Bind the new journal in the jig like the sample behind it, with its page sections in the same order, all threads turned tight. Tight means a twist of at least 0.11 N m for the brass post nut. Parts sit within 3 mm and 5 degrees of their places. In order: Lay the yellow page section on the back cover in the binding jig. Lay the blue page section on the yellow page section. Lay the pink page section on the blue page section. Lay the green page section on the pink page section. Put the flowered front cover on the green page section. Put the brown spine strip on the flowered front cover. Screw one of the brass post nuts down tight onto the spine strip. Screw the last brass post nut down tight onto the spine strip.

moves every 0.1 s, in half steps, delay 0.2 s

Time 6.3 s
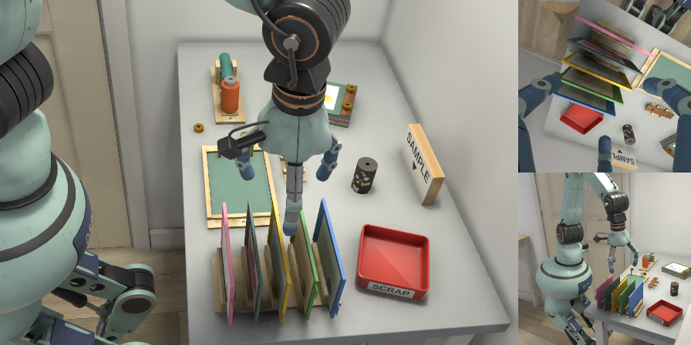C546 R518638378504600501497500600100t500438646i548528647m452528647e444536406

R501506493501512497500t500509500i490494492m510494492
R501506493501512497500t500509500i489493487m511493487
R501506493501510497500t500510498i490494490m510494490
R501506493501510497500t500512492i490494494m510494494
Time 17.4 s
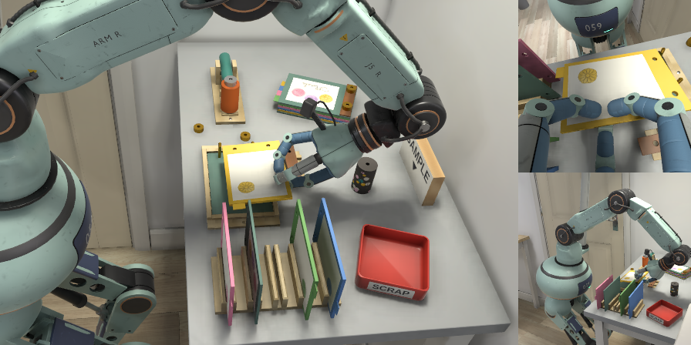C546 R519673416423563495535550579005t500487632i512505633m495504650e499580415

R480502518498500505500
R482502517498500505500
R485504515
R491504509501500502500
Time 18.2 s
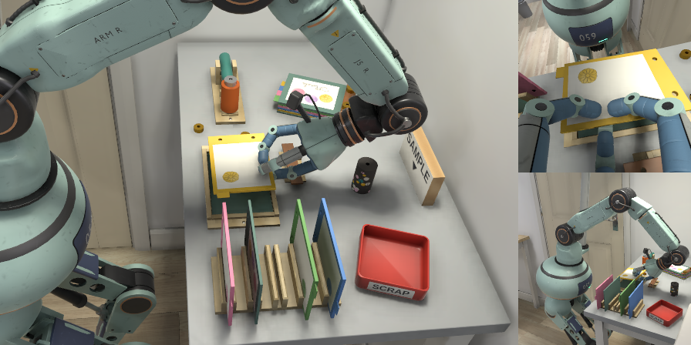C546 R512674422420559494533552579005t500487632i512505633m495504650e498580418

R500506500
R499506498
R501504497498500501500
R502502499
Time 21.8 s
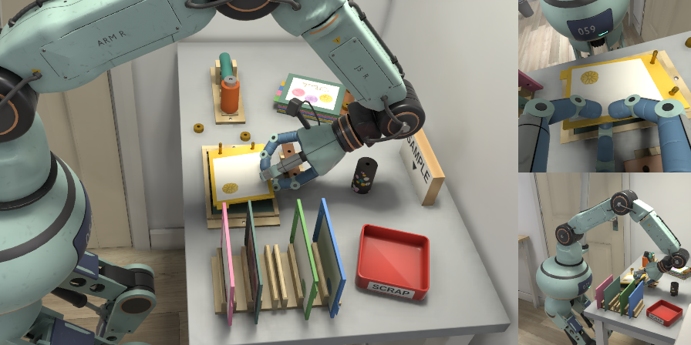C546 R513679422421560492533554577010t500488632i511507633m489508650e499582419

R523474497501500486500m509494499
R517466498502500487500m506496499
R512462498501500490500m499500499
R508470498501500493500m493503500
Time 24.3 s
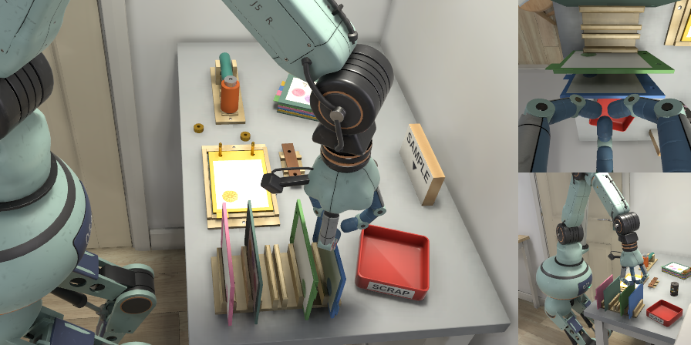C546 R537655374512599502538493592009t500488632i511506632m489506633e463544399

hold
hold
Rm503498503
hold
Rm502498504
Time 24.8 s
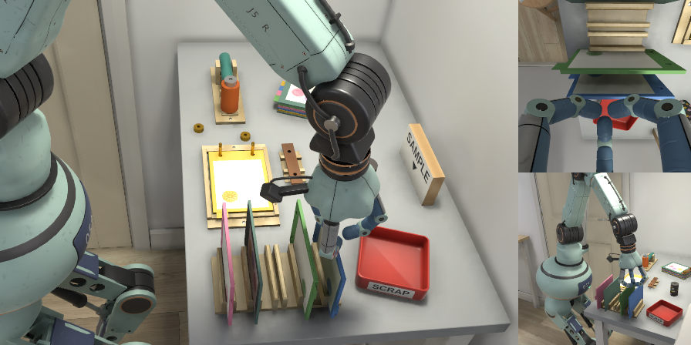C546 R538656372514599502538493592009t500488632i511506632m489506633e463545399

Rm499500504
Rm497502505
Rm496502505
Rm496503505
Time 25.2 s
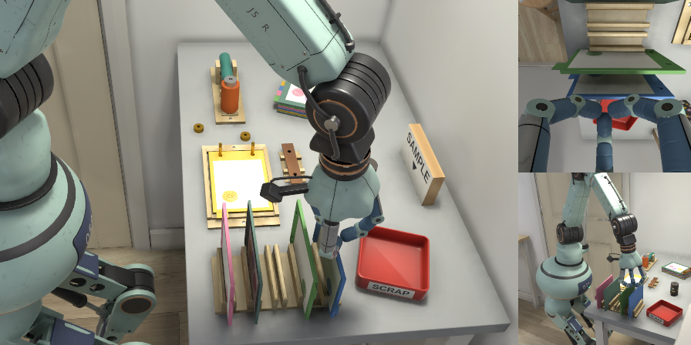C546 R538656372514599502538493592007t500488632i511506632m491505637e463545399

Rm496503505
Rm496502504
hold
hold
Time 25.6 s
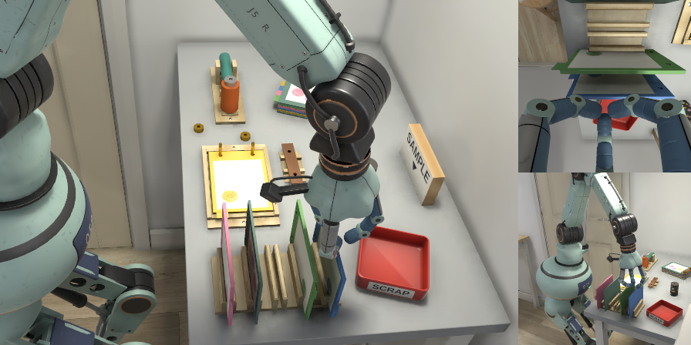C546 R538656372514599502538493592011t500488632i511506632m486508644e463545399

R498504501
R498510501
R500520500
R499526498500502500500
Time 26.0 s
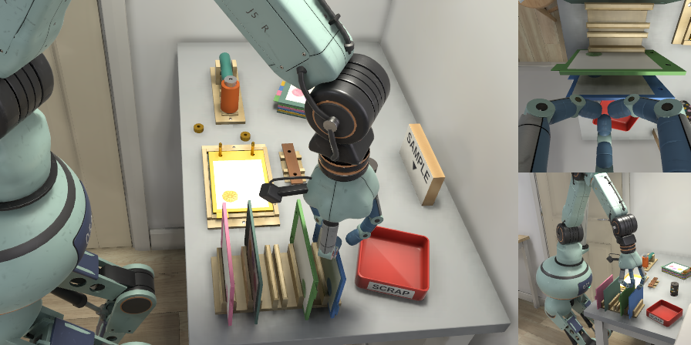C546 R537656372514599502538493592013t500488632i511506632m483509646e463545399

R499528498
R500526500
R503526501
R503526501
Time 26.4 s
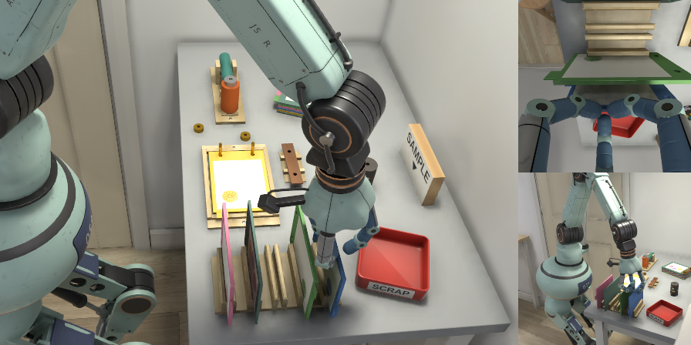C546 R537662372514599502538493592013t500488632i511506632m483509646e465546398

R503516501
R501510502
hold
hold
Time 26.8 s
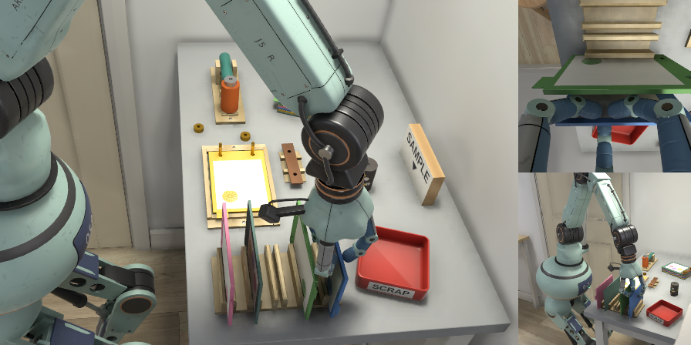C546 R538666372514599502538493592013t500488632i511506632m483509646e468548397

hold
Rm512493497
hold
Rm512493497
Rm511494496
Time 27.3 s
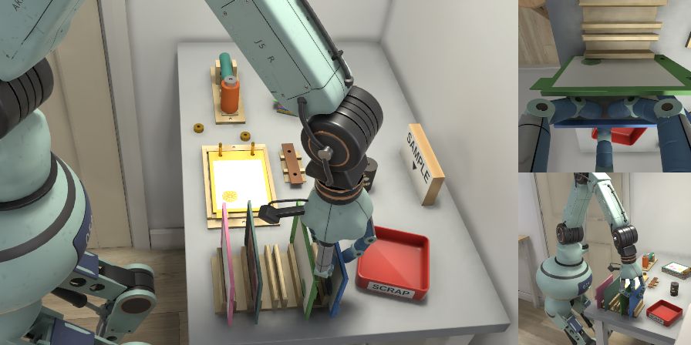C546 R538667372514599502538493592009t500488632i511506632m488506645e468548397

Rm514493494
Rm515493492
Rm517493490
Rm519492487
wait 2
R499494498500500496500
R499486498501500490500
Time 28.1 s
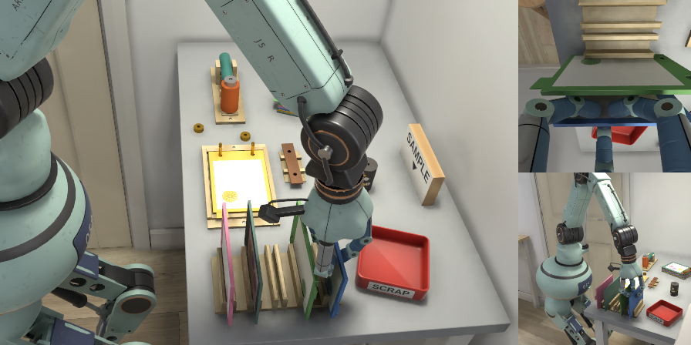C546 R538666373514599502539493592007t500487633i511506633m492504646e468548397

R498472501501498481500
R500458504502498474500
R497444511503500476500
R494440523504500482500
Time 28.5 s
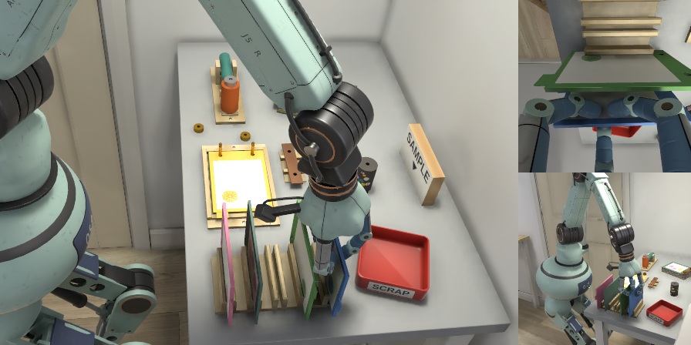C546 R538663372522598502538489592007t500487633i511506633m492504646e464545398

R493440542m508495495
R492440561m510492492
R490446578499500503500i497503500m513489489
R488452586499500507500m515487487
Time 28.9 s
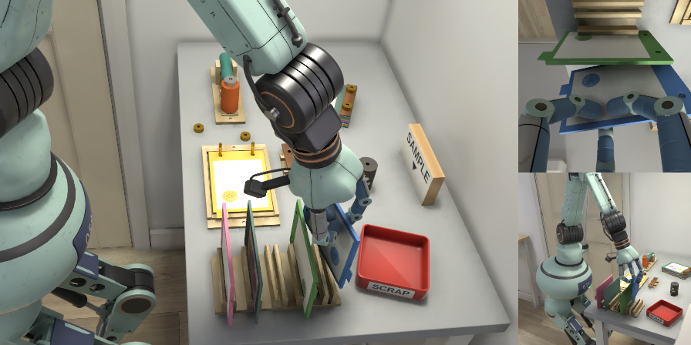C546 R537650378535594504536483592006t500487632i513504632m495505645e452539403

R485468581499498514500m515486487
R483482569499498523500m515485487
R480500556497500533500
R479512545495500541500
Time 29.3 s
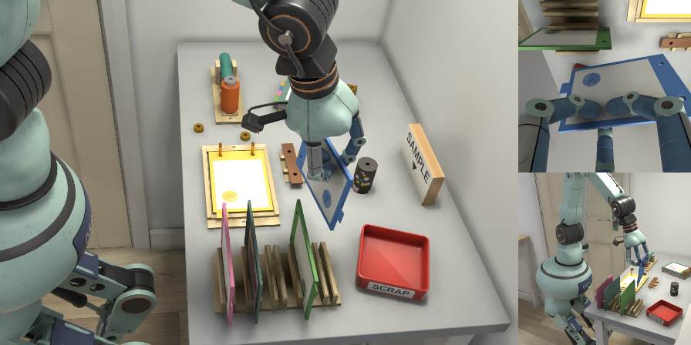C546 R535640396530595503536486592006t500487632i513503632m494504645e443536408

R479520541493500547500
R479524536494500551500
R478528535495502550500
R478532530495504550500
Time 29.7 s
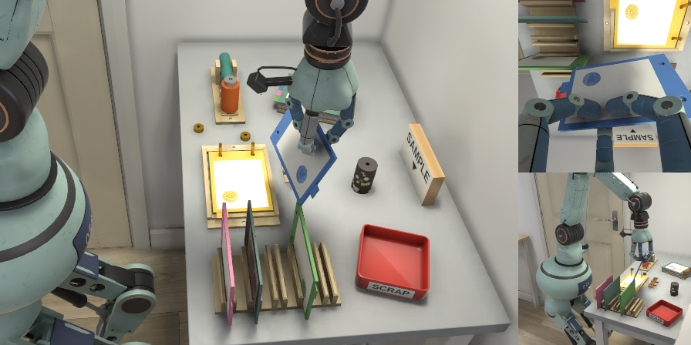C546 R529642407501600500539500592006t500486632i513503632m494503645e452539409

R481540524497508549500
R484550518499512548500
R482560510499516548500
R484564504499518548500
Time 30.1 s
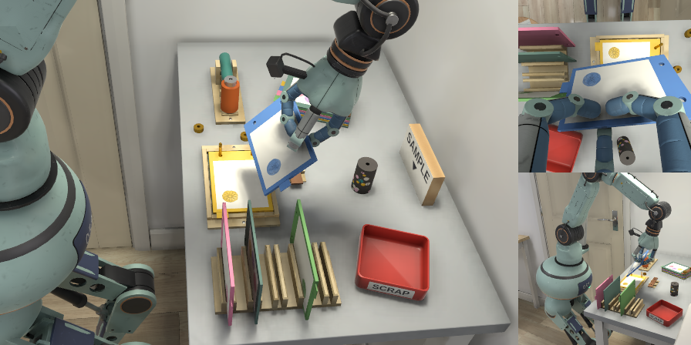C546 R524649413464593497539518591006t500486632i513503632m494503645e470549412

R485566501499520548500
R488562502496518543500
R488552502497514536500
R489542501497510529500
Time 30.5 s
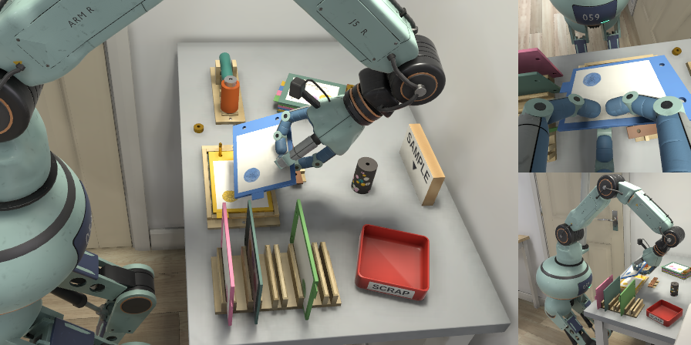C546 R519662415432574503541534585006t500486632i513503632m494503645e490567411

R493528499497506520500
R496516500498504513500
R498508501
hold
